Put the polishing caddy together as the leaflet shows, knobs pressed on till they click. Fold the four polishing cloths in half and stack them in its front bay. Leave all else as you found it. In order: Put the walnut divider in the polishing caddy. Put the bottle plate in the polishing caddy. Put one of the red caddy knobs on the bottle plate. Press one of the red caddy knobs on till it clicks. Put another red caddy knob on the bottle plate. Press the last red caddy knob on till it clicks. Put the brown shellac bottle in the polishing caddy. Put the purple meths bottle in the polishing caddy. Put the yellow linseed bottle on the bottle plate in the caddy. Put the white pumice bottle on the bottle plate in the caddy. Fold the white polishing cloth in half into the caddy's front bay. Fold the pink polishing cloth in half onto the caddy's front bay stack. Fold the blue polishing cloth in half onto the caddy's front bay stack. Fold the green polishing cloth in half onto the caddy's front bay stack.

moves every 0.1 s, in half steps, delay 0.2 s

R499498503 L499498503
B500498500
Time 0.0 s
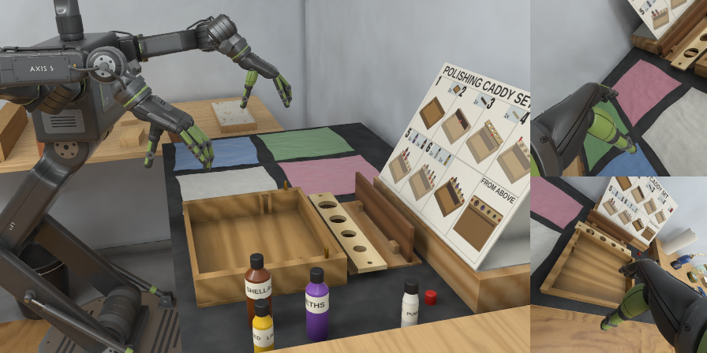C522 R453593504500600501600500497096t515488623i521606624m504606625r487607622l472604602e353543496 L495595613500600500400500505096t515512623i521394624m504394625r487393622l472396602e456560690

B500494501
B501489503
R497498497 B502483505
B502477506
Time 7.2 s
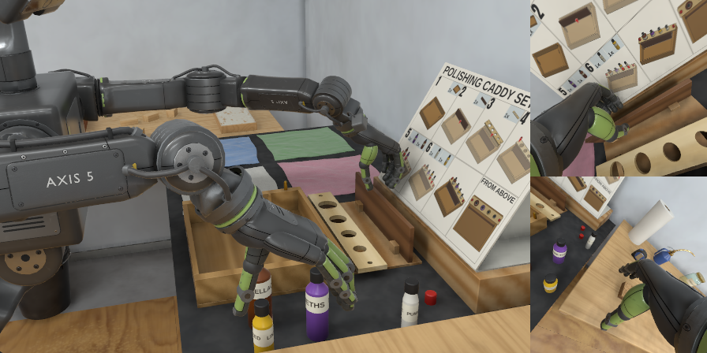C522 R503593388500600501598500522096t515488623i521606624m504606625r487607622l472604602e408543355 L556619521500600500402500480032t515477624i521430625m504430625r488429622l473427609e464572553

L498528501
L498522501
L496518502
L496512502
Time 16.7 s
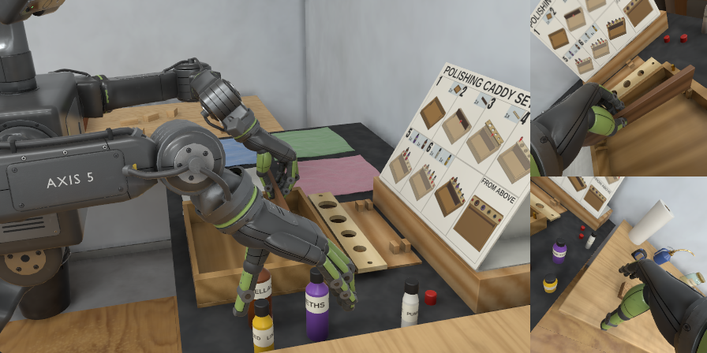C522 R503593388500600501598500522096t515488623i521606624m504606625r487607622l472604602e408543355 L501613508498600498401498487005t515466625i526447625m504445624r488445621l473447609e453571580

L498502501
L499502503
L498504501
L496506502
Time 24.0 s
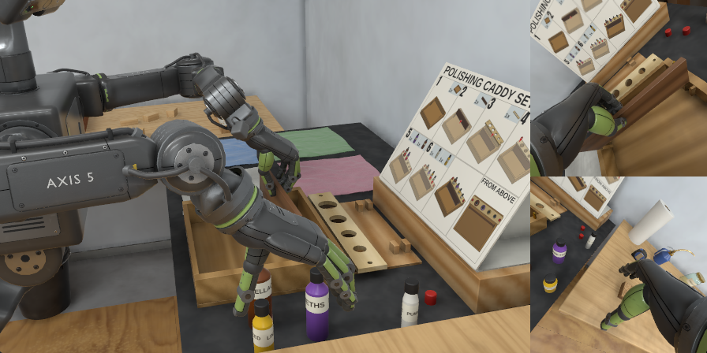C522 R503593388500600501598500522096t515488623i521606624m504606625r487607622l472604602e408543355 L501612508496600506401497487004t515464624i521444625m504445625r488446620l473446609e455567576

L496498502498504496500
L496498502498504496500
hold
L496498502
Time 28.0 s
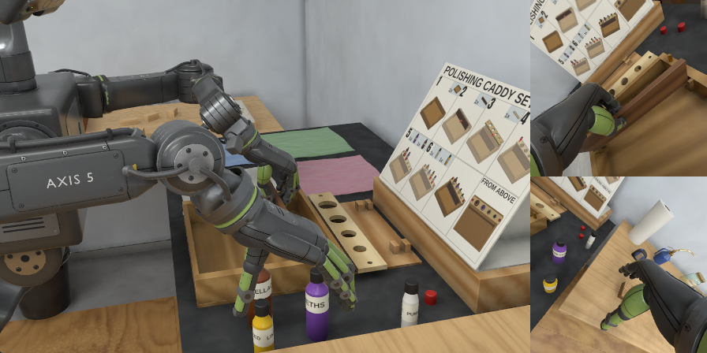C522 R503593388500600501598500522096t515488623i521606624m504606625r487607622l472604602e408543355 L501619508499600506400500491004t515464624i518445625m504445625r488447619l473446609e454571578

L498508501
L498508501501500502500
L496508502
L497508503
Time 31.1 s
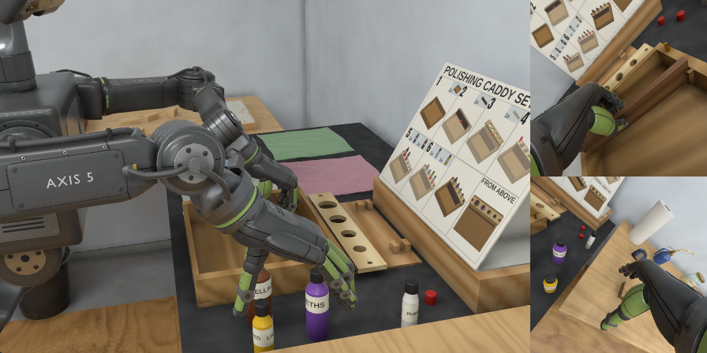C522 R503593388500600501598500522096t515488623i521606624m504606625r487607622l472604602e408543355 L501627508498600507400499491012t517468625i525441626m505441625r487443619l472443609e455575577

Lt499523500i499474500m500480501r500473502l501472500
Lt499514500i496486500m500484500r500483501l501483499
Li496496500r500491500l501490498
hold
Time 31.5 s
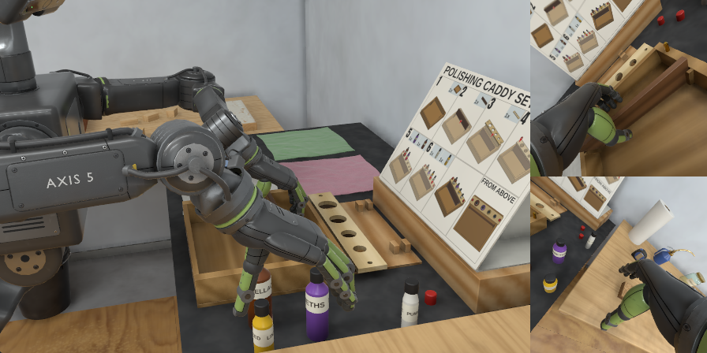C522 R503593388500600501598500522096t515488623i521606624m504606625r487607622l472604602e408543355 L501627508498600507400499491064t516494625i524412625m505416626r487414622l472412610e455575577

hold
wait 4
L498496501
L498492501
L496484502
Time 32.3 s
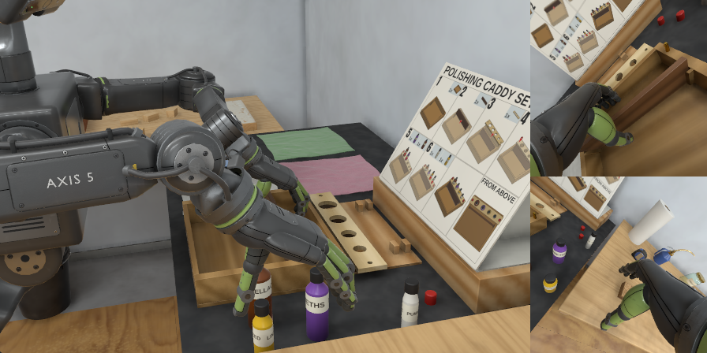C522 R503593388500600501598500522096t515488623i521606624m504606625r487607622l472604602e408543355 L501627508498600507400499491069t515495625i521412625m505412625r487411622l473410609e455575577

L496476502
L499470503
L505464502497500499500
L513460505
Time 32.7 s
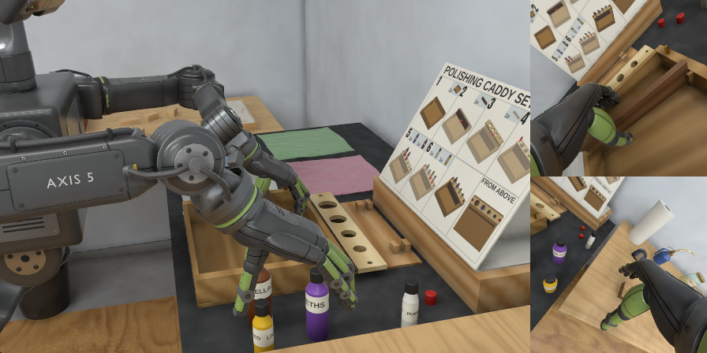C522 R503593388500600501598500522096t515488623i521606624m504606625r487607622l472604602e408543355 L501624508498600507400499491069t515495625i521412625m505412625r487411622l473410609e455573577

L528468510496498500500
L544480512495496498500
L551492513493496499500
L553498512493496499500
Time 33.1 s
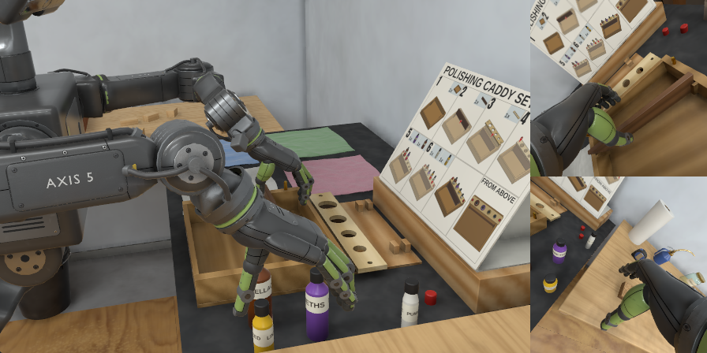C522 R503593388500600501598500522096t515488623i521606624m504606625r487607622l472604602e408543355 L506617509499600505401499490069t515495625i521412625m505412625r487411622l473410609e455570577

L556500513492494497500
L556500513492494497500
L554500514492496497500
L551500513492496497500
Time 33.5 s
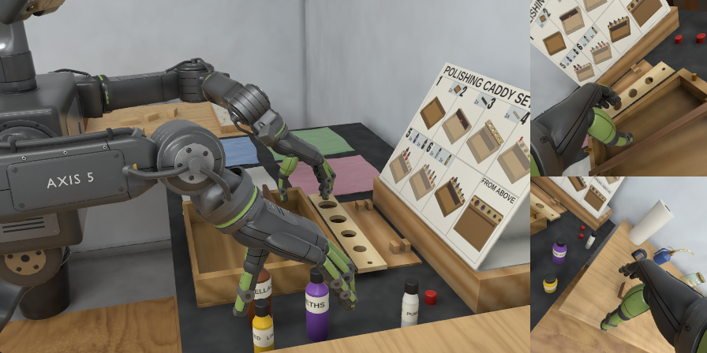C522 R503593388500600501598500522096t515488623i521606624m504606625r487607622l472604602e408543355 L518617511500600499401500486069t515495625i521412625m505412625r487411622l473410609e455571576

L551502513492496497500
L549506512495496498500
L539516509495496498500
L529524507
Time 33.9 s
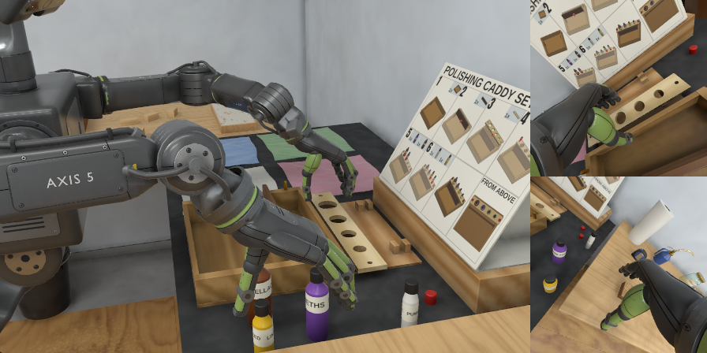C522 R503593388500600501598500522096t515488623i521606624m504606625r487607622l472604602e408543355 L530617513501600494401500483069t515495625i521412625m505412625r487411622l473410609e457572573

L518528506497498499500
L508526503
L501524502
L499520503
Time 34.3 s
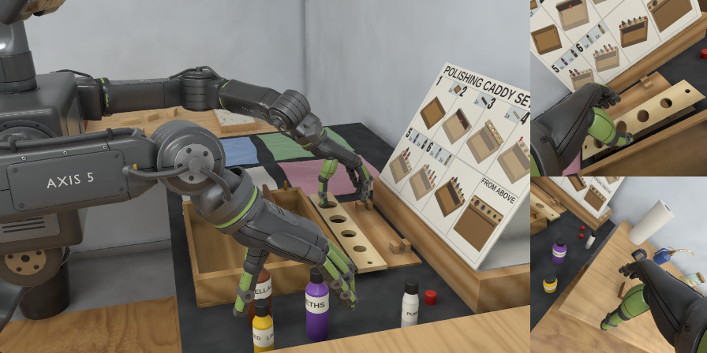C522 R503593388500600501598500522096t515488623i521606624m504606625r487607622l472604602e408543355 L536623514501600491402500481069t515495625i521412625m505412625r487411622l473410609e458575571

L498514501
L498508501
hold
hold
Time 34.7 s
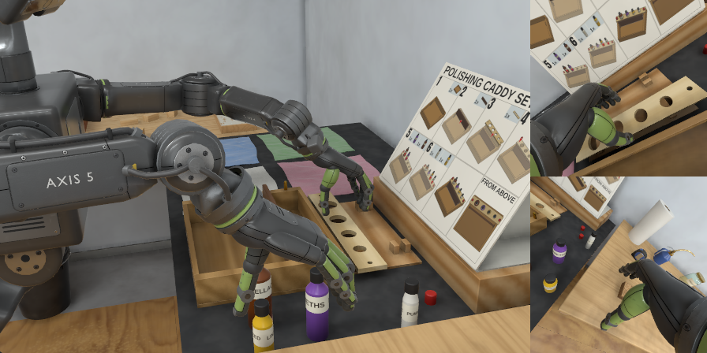C522 R503593388500600501598500522096t515488623i521606624m504606625r487607622l472604602e408543355 L536627514501600491402500481069t515495625i521412625m505412625r487411622l473410609e458577570

hold
L497502503
L497506503
L496510502
L498512501
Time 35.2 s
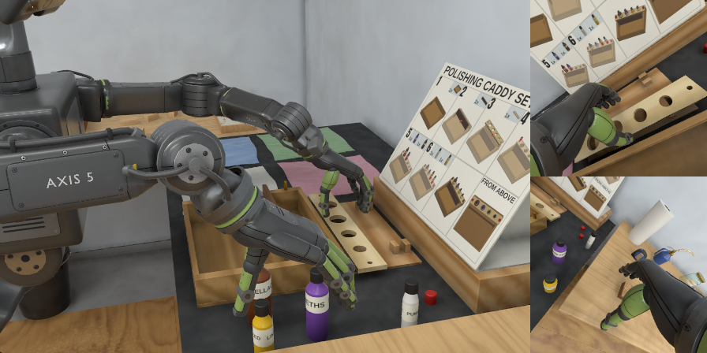C522 R503593388500600501598500522096t515488623i521606624m504606625r487607622l472604602e408543355 L536628514502600491402500481069t515495625i521412625m505412625r487411622l473410609e457578571

L498516501
L498518501
L497518503
L497518503
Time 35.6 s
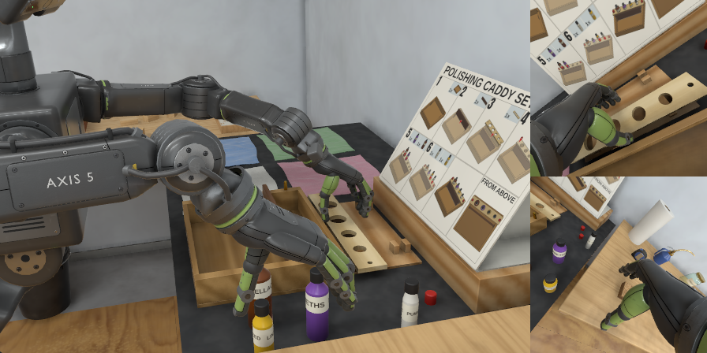C522 R503593388500600501598500522096t515488623i521606624m504606625r487607622l472604602e408543355 L536631514501600491402500481069t515495625i521412625m505412625r487411622l473410609e457580570

L499516503
L498516501
L498512501
L496510502
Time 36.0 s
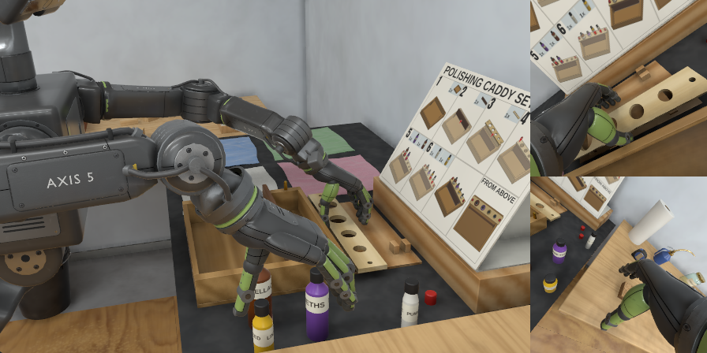C522 R503593388500600501598500522096t515488623i521606624m504606625r487607622l472604602e408543355 L536636514501600491402500481068t515495625i521412625m505412625r487411622l473410609e457582570

L496508502
hold
L498502501
hold
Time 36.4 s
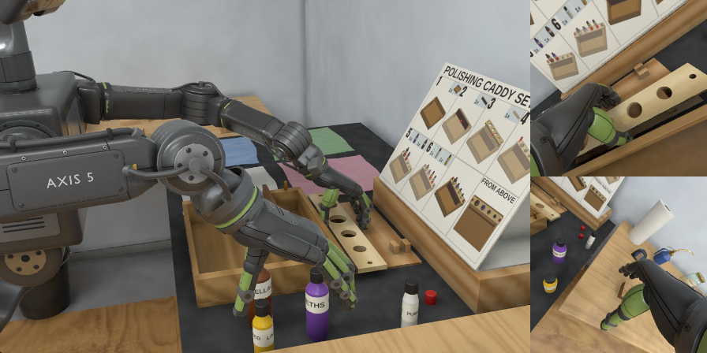C522 R503593388500600501598500522096t515488623i521606624m504606625r487607622l472604602e408543355 L536638515501600491402500481068t515495625i521412625m505412625r487411622l473410609e457583570

hold
Lt500501499
Lt500497499i500505500m499505500r500505500l500504500
Lt500496500l500504500
Lt500494500i500505500m500505500r500505500l499503500
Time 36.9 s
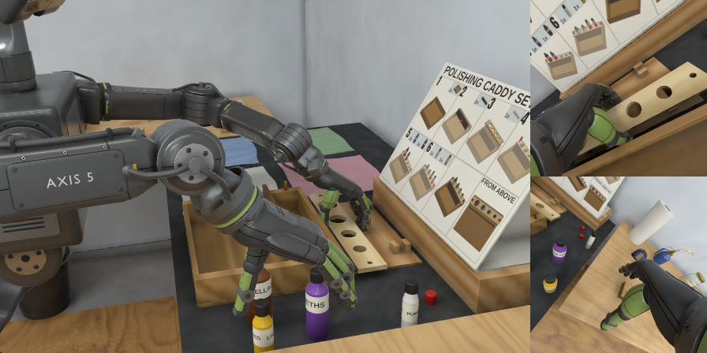C522 R503593388500600501598500522096t515488623i521606624m504606625r487607622l472604602e408543355 L536638514501600491402500481066t515493624i521413625m504413625r487412622l473412609e457583570

Lt500494500i500505500m500505500r500505500l499499499
Lt499500500i500505500m500505500r500505500l499497498
Li500505500m500505500r500505500l499496498
Lt500490500i500503500m500501500r500505500l499504498
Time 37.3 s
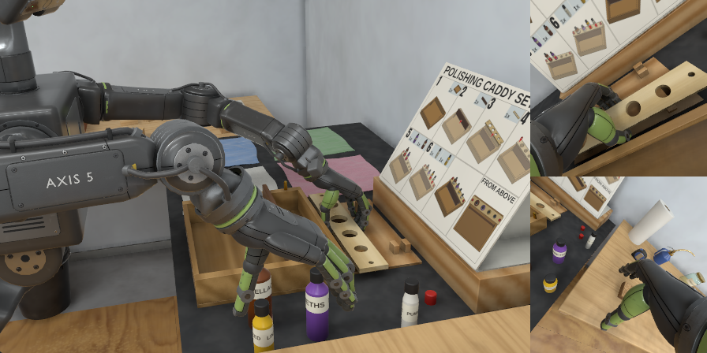C522 R503593388500600501598500522096t515488623i521606624m504606625r487607622l472604602e408543355 L536638514502600491402500481056t515490624i521419625m504419625r487419622l473418611e457583570

Lt501477497i500506499m500502499
Lt502469495i500510499m500503499r501504499
Lt502472495i499512499m500506499
Lt501473495i499515498m500509498l500501500
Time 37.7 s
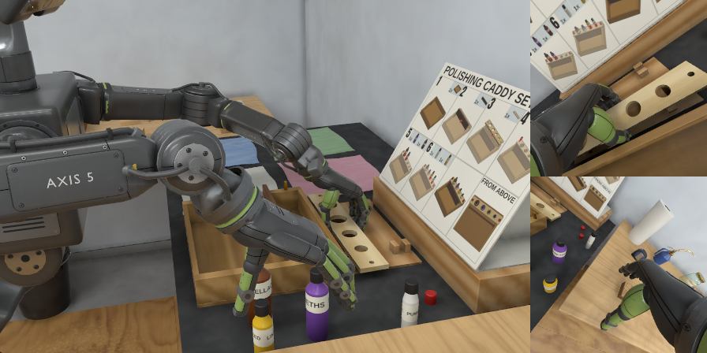C522 R503593388500600501598500522096t515488623i521606624m504606625r487607622l472604602e408543355 L536638514501600491402500481053t516487624i521419625m504419625r487420622l473422609e457583570

Lr500505499
hold
L496496502i500515498
L496492502
L499488503
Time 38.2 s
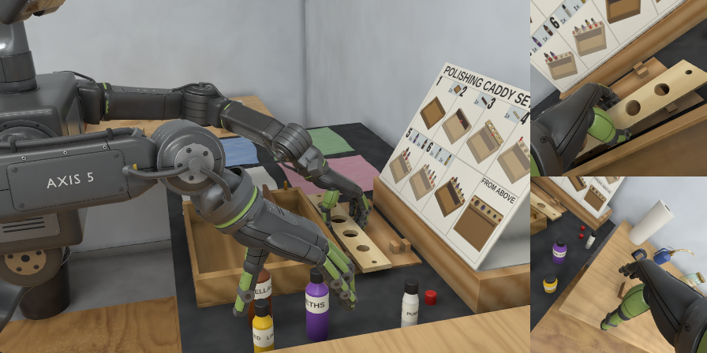C522 R503593388500600501598500522096t515488623i521606624m504606625r487607622l472604602e408543355 L536638514501600491402500481052t516487624i520419625m503420625r487420622l472423609e457583570

L499482503
L498476501
L498470501t499473495m501508499
L498464501
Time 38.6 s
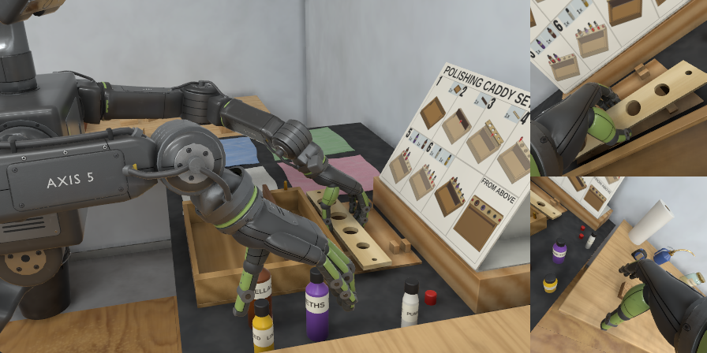C522 R503593388500600501598500522096t515488623i521606624m504606625r487607622l472604602e408543355 L536636515502600491402500481052t516487625i521420625m503420625r487421621l472423609e457581570

L498460501
L498458501
L496456500
L488458498
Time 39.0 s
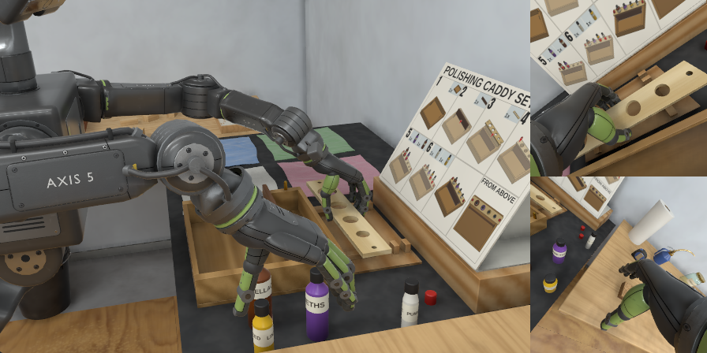C522 R503593388500600501598500522096t515488623i521606624m504606625r487607622l472604602e408543355 L536628514502600491402500481052t516487625i521420625m504420625r487420621l473423609e457577571

L481462495500502500500
L475468493502504499500e497492508
L467474490
L463480490503504501500
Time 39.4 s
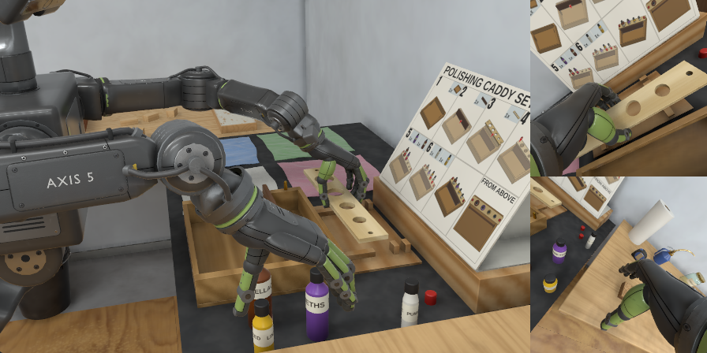C522 R503593388500600501598500522096t515488623i521606624m504606625r487607622l472604602e408543355 L533620513502600492402500483052t516487625i521420625m504420625r487420621l473423609e457574572

L462484488
L462488488
L460492489500502500500
L461494491
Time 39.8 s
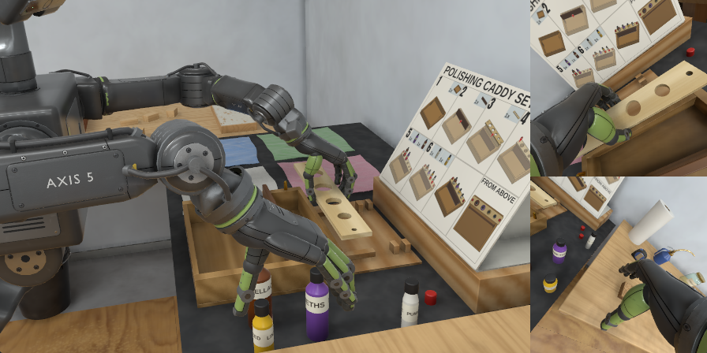C522 R503593388500600501598500522096t515488623i521606624m504606625r487607622l472604602e408543355 L525617511501600493401500484052t516487625i521420625m504420625r487420621l473423609e456573574

L465498493
L466500493t498473494
L471502493
L476504495501500502500
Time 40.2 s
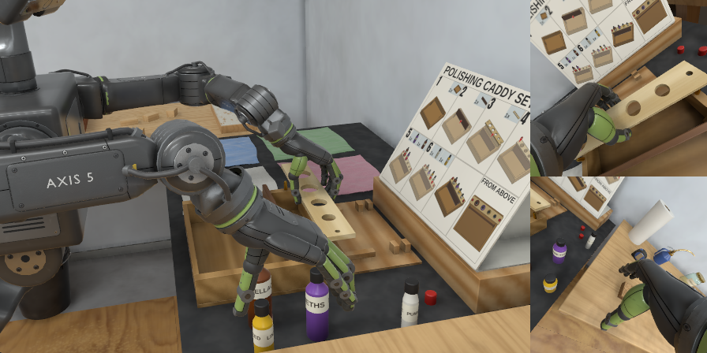C522 R503593388500600501598500522096t515488623i521606624m504606625r487607622l472604602e408543355 L518617509502600493401501485052t516487624i521420625m504420625r487420621l473423609e455572576

L484506498
L489508500
L494508501
L496506502
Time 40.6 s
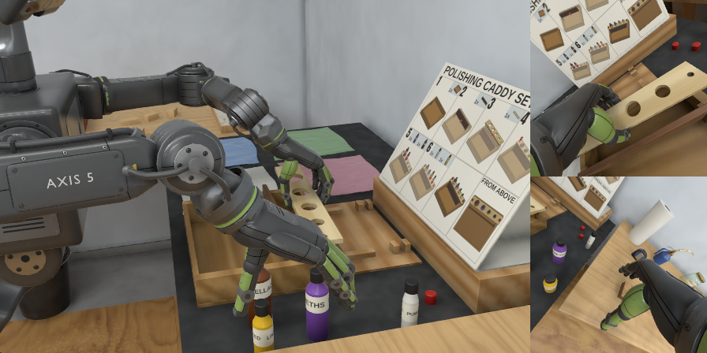C522 R503593388500600501598500522096t515488623i521606624m504606625r487607622l472604602e408543355 L514619508501600494401500485052t514487624i521420625m504420625r487420621l473423609e455573577

hold
Lt501473495i500514498
hold
L498498501
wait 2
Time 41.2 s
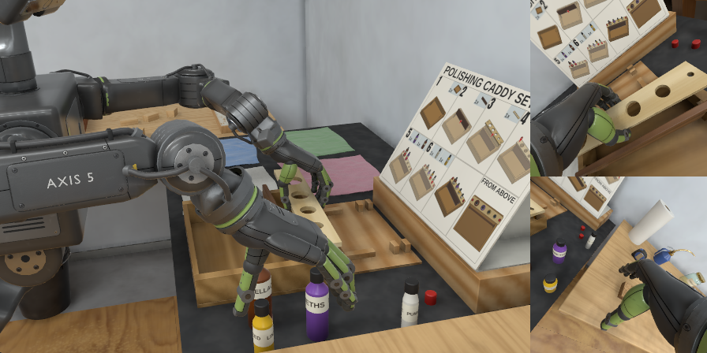C522 R503593388500600501598500522096t515488623i521606624m504606625r487607622l472604602e408543355 L514620508501600494401500485053t515487624i521420625m504420625r487420621l473423609e455574577

L496498502
L496500502499498498500
hold
L498500501500496500500
L498500501
L498500501
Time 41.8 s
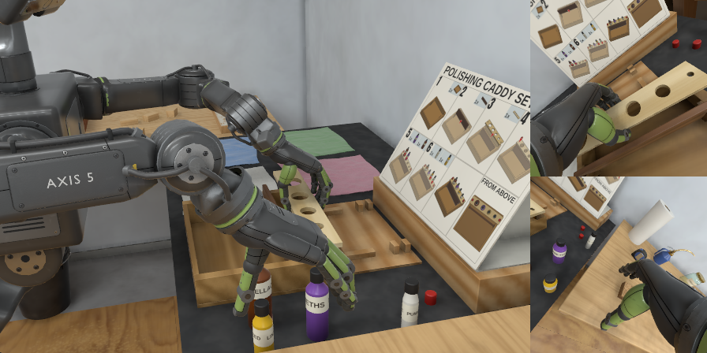C522 R503593388500600501598500522096t515488623i521606624m504606625r487607622l472604602e408543355 L514621508501600493401500484053t515487624i521420625m504420625r487420621l473423609e455574577

hold
hold
L496498502
L496500502500498500500
hold
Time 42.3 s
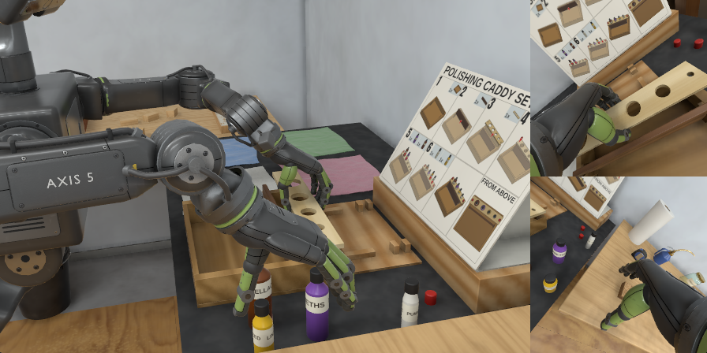C522 R503593388500600501598500522096t515488623i521606624m504606625r487607622l472604602e408543355 L514621507501600494401500483053t515487624i521420625m504420625r487420621l473423609e455574576

L498502501
L498502501
L498502501
L498502501t502472494l499501500
